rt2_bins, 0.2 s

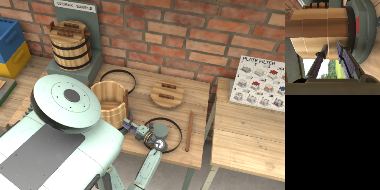R 517 37 98, 9 100 -3, -1 -3 -100, 28. Base. Camera -245 -530 1423, 56 35 -75, 55 -83 3

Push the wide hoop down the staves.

0 128 131 120 129 128 128 195 128 128 128
